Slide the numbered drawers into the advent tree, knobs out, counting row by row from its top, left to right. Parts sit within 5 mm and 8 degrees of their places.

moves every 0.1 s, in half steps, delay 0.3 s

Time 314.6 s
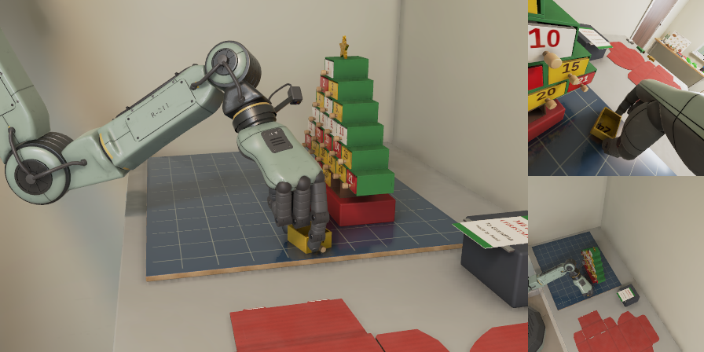C518 R510578435509599505548500412030t520523649i519591650m508554576r487552567e409559459

Rt500499500i500501500
hold
Rt500499500i500501500
Ri500501500
Rt500496500i500504500
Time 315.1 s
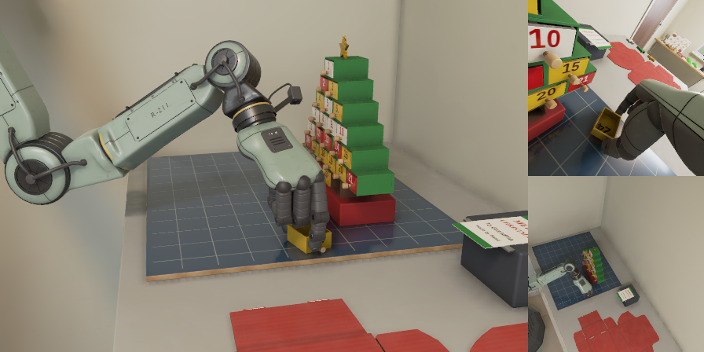C518 R510578435509599505548500412033t520521649i519592650m508554576r487552567e409559459

Rt500497500i500503500
Rt500497500i500502500m500499503r500499502
Rm500499507r500497507
R500494500r500497508
R500482500m500500507r500497508
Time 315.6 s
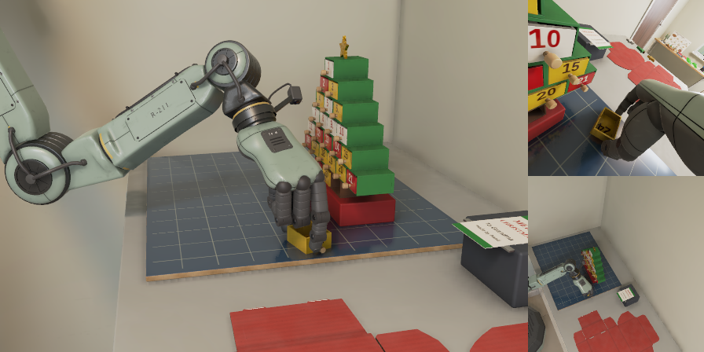C518 R510578435509599505548500412037t520518649i519595650m508554576r487552567e409559459

R500472500m500500507r500499506
R500464500
R500470500
R500486500m500500502r500500501
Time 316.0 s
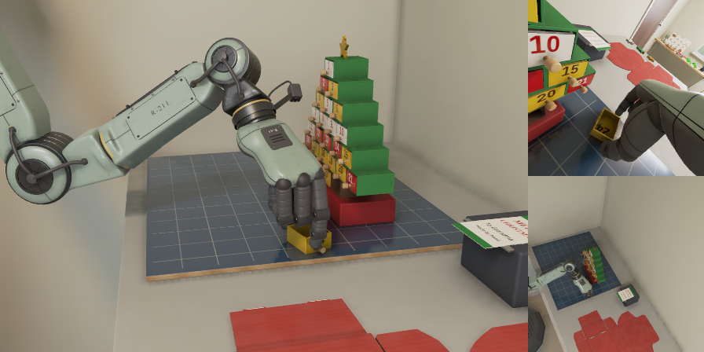C518 R510576435509599505548500412038t520517649i519596650m508553583r487549575e410559459

hold
hold
R502500499501490497500t500502500i500498500
R503498497504476494500t500505500i500495500
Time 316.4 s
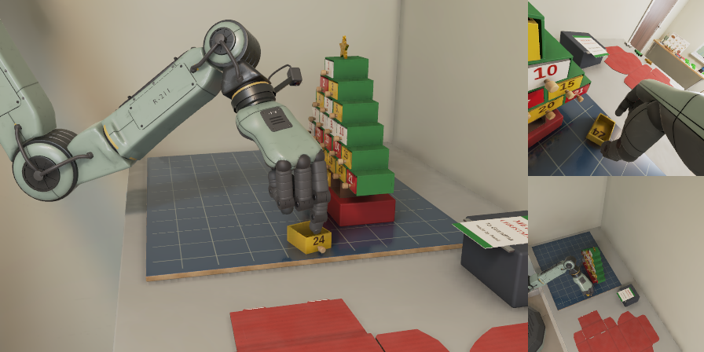C518 R510570435509599505548500412038t520517649i519596650m508553589r487548579e412558459

R504498494509460490500
R506498493512448487500t499501500i500499500
R507500491514444486500t500504500i501495500m500500498r500500499
R507500491516442487500t499500500i500499500m499500500r500500501
